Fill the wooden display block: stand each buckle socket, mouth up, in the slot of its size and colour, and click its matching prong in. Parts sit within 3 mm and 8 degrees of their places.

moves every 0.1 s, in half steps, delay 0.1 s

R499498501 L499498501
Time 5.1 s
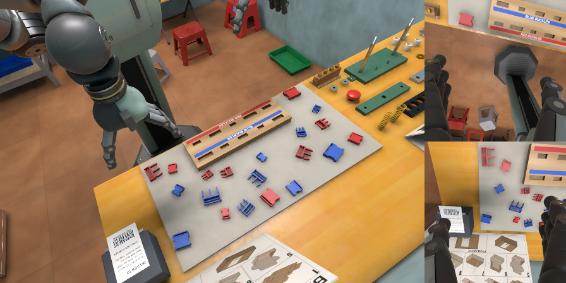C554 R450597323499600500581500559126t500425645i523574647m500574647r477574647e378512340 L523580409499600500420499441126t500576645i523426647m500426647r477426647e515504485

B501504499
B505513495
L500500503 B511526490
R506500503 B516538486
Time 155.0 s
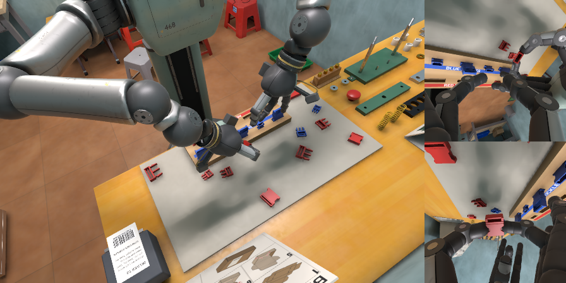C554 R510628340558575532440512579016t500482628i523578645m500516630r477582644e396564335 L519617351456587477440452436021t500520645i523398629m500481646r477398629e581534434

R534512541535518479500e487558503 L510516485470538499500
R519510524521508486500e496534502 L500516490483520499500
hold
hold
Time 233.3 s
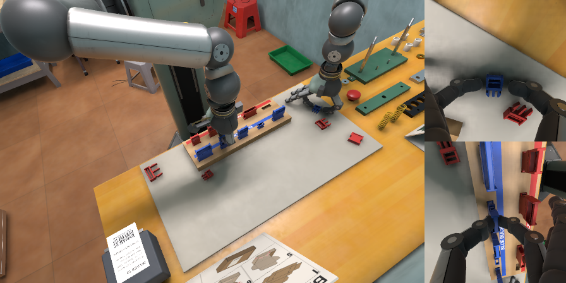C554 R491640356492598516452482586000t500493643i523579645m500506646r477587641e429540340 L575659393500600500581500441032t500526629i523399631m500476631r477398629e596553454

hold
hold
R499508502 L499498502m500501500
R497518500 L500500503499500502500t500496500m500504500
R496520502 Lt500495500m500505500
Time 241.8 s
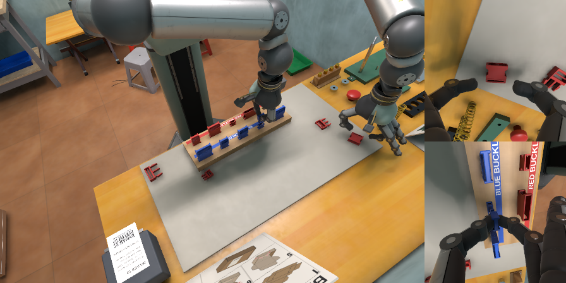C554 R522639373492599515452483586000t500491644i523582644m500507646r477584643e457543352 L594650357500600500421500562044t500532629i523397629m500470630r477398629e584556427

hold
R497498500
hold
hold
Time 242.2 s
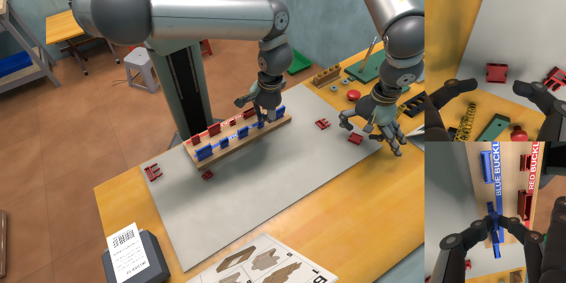C554 R522639373492599515452483586000t500491644i523586642m500507646r477587641e457543352 L594651357500600500421500562044t500532629i523397629m500470630r477398629e584556427

R498500499500496500500 L495514503
R498504499500494500500 L492528504
R498506499 L492534504
R497508500500498500500 L496530502
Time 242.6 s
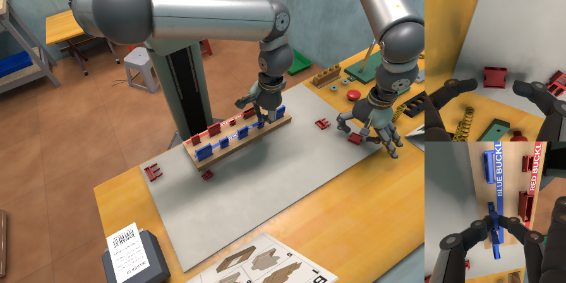C554 R522639372492599515450483585000t500491644i523586642m500507646r477588641e458543352 L594655357500600500421500562044t500532629i523397629m500470630r477398629e584558427

R496510502 L497524500498498499500
R496510502 L497516500
R496506502 L497506503
L497500503
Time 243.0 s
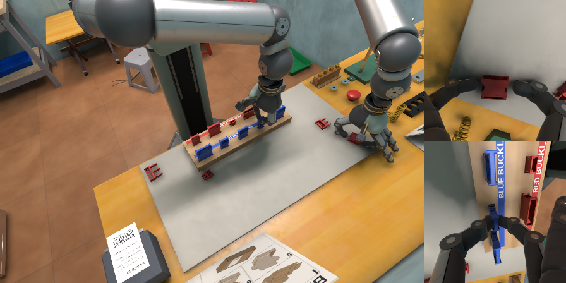C554 R522642372491599515449483585000t500491644i523586642m500507646r477588641e458545352 L594660357500600500421500561044t500532629i523397629m500470630r477398629e584562426

hold
hold
R499506502 Lt500495500m500503500
R497514500500502500500 Lt500494500m500507500
R497518500 Lm500510500
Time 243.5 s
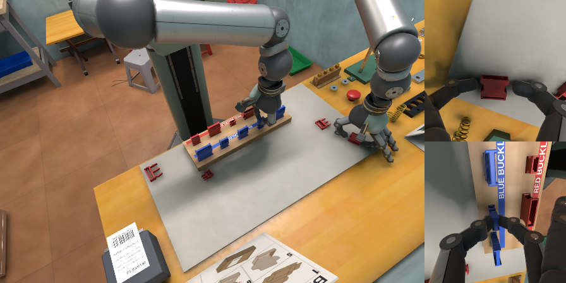C554 R522643372491599515450483585000t500491644i523586642m500507646r477588641e458545352 L594660357500600500421500561042t500530629i523397629m500471630r477398629e584562426

R497516500 L499498502501500498500t500496500m500505500
R497514500t500513494i500502498m500475486r500499500 Lt500497500m500505500
R497518500t500515492m500470482 Lt500501499m500502499
R496518502t500518490m500466478r500498501 Lt500497498i500504504m500508497r500503503
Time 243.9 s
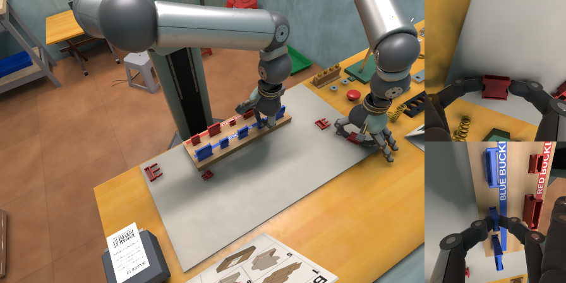C554 R522645372492599515450483585000t500492643i523586642m500507646r477587641e459547351 L594660357501600500421500561032t500527629i523397629m500477631r477398629e584562426

R496516502t500522487m500463475r500496502 L498496499t500494497i500506505m500513494r500506505
R496506502t500524485m500460471r500495503 L498488499t500492497i500506505m500513494r500506505
R494496501t500526483m500457467r500496502 L498480499t500490496i500506505m500514494r500506505
R497492500r500497501 L497476500t500490497i500506505r500506505
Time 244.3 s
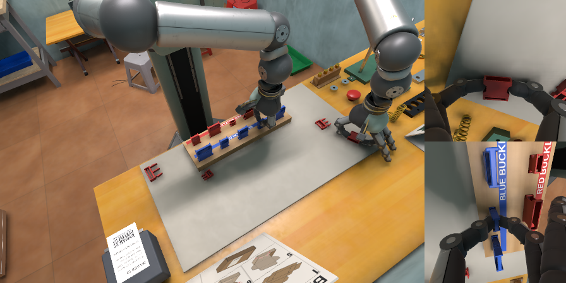C554 R522645372491599515450483585000t500492643i523583643m500507646r477583643e459547352 L594659357501600500421500561029t500526628i523403634m500480630r477403634e584561426

R497488500m500458467 L496472502i500507505r500506505
Rt500522487m500464475r500497501 L497474503r500506504
Rt500518491i500504497m500470481r500495502 L497478503
Rt500512495i500504498m500478488r500494502 Li500505503r500503502
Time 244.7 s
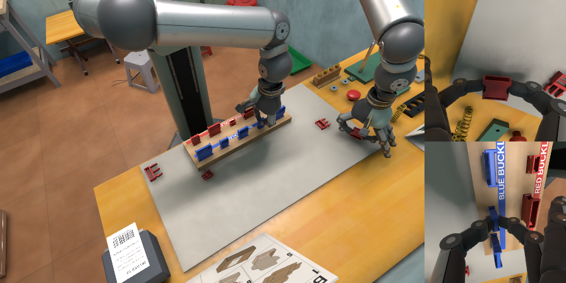C554 R522643372491598515450483585000t500492643i523583643m500506645r477580644e458546352 L594654357501600500421500561028t500525628i523410639m500479630r477410639e584559427

Rt500511495m500479489r500497501 Li500506503r500504503
Ri500505497 L497498500
Rr500502500 Li500505503r500502501
Li500505503r500499499
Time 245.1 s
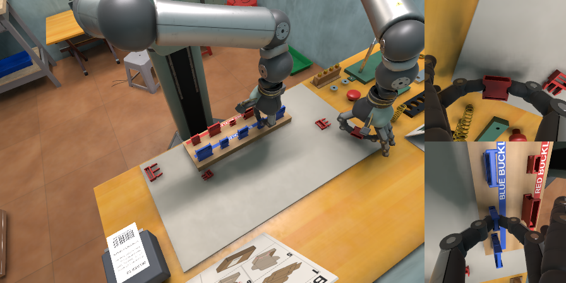C554 R522643372491599515450483585000t500491643i523586642m500507646r477576646e458546352 L594653357500600500421500561028t500525628i523416642m500479630r477413641e584558427

hold
R497498503 Li500502501
hold
L496496502
